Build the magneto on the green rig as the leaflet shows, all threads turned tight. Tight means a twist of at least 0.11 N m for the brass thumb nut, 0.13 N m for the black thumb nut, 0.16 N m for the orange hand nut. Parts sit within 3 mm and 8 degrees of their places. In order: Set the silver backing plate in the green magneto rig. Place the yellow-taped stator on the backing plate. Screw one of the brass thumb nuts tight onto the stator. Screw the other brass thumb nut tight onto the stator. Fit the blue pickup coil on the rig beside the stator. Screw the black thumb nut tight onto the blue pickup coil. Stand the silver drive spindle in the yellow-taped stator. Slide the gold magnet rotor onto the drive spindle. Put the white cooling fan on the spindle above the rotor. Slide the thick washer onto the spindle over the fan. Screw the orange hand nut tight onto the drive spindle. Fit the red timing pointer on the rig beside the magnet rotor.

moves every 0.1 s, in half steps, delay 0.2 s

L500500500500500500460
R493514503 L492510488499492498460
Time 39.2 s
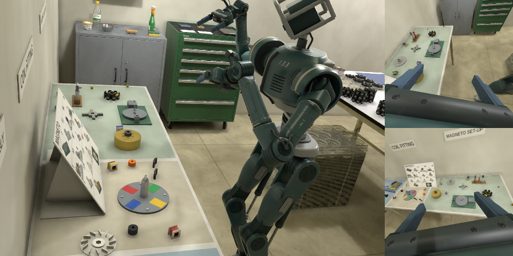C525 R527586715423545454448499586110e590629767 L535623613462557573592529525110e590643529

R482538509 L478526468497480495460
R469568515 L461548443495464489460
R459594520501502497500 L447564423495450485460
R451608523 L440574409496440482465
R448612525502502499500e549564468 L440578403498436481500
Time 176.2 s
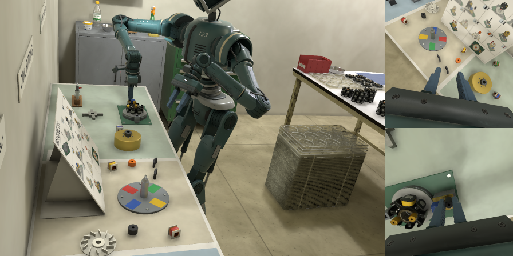C525 R447688716500600499498501600017e421611783 L501644591461579452422500563036e587640619

R504500498500614500500
R504500498499590498500
R502500499499546498500
hold
hold
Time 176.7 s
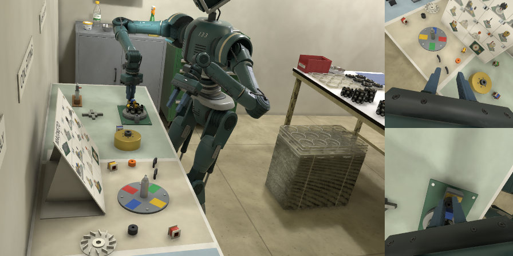C525 R447688716500600499572501569017e421613784 L501644591461579452422500563036e587640619

hold
R503500496500498500510
R503500496500498500506
R500500500
hold
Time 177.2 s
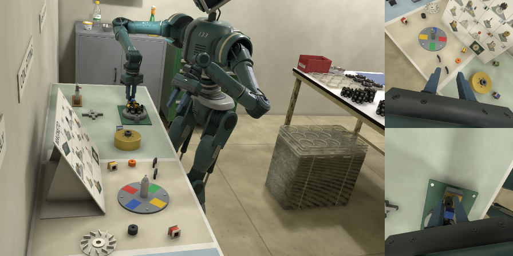C525 R447688715500600499572501569023e421614783 L501644591461579452422500563036e587640619

R500494500499474498500
R500484500500428500500e498482501
R500482500498394501500e498476501
R500492500500384500500e498480496
R498500501500382500500e499488498
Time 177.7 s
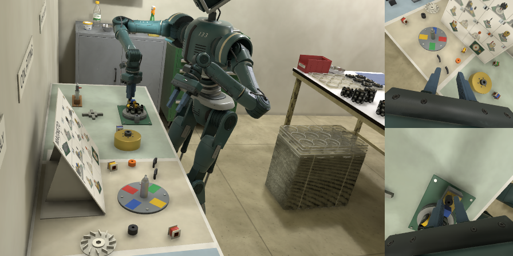C525 R447686715500600498534502594023e421611783 L501644591461579452422500563036e587640619

R500500500500382500500
R500500500501382502500
R500500500501382502500e498484492
R500500500500380500500
R500500500500380500500
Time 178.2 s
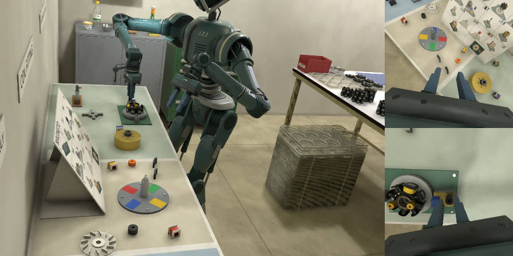C525 R447686715500600499433500574023e420607782 L501644591461579452422500563036e587639619

R500500500500382500500
R498500501500382500500e500486496 Le502500499
R498500501500382500500
R500500500500382500500
R500500500500382500500e500486496
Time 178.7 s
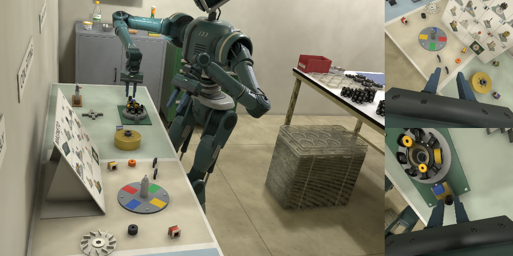C525 R447686715500600499404500474023e420604781 L501645591461579452422500563036e587639619

R500500500500380500500
R500500500500382500500
R500498500500382500500
R500500500500382500500e500488496
R500500500500382500500
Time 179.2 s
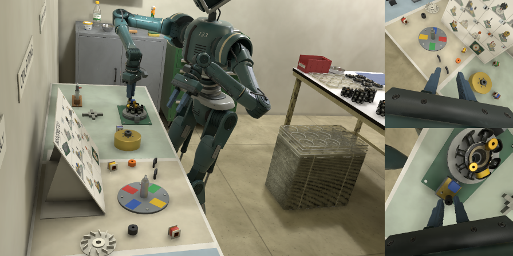C525 R447686715500600499480499402023e420602780 L501644591461579452422500563036e587640619

R500500500500382500500
R500500500501382502500e500488496
R500500500501380502500
R500500500500380500500
R500506500500382500500e500490496
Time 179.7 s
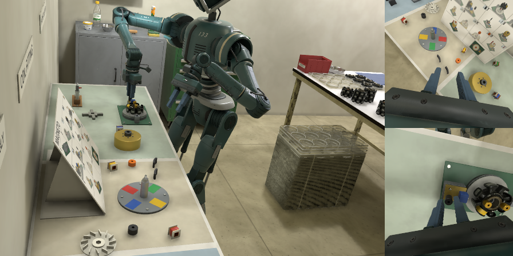C525 R447686715499600499578500437023e420599779 L501645591461579452422500563036e587640619

R500516500500382500500
R500516500501408502500
R500510500500454500500
R500502500500488500500
hold
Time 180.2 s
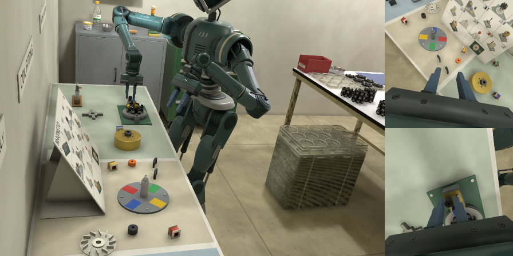C525 R447688715500600498599500517023e420599777 L501645591461579452422500563036e587640619

R500500500500500500500
hold
hold
R500500500500500500477
hold
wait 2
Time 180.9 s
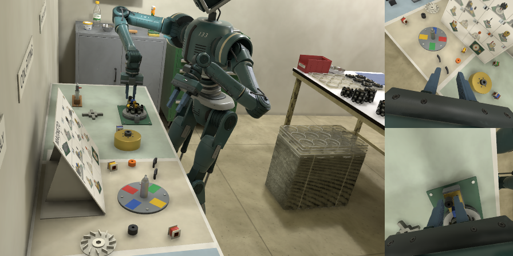C525 R447688715500600498598500518018e421599777 L501644591461579452422500563036e587640619

R500500500500526500500
R500500500500574500500
R500500500500608500500e499506503
R500500500500616500500
R500500500500618500500
